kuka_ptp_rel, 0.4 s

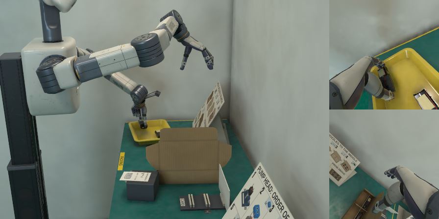R joints 105 13 -85 81 -111 87 -112, 625 23 472, 0 0 -100, 100 0 0, 96, tips 15 -12 123, 21 106 124, 4 106 125, -13 107 122, -28 104 102. L joints 43 71 -78 99 36 -82 141, 433 515 67, 12 0 -99, 10 -99 1, 85, tips 15 2 125, 24 -98 125, 6 -99 125, -10 -42 57, -22 -42 51. Torso joints 815. Base. Camera 266 -1666 846, 12 94 -31, 99 -14 -2

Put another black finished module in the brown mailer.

R: PTP_REL {A1 0.00, A2 -0.06, A3 -0.01, A4 -0.06, A5 0.00, A6 0.00, A7 -0.01}
L: PTP_REL {A1 2.68, A2 -1.88, A3 2.30, A4 6.98, A5 1.63, A6 1.88, A7 -11.51}
L: GRIP(70.5)
L: SET_ring({ring_x -0.4, ring_y -1.1, ring_z -0.7})
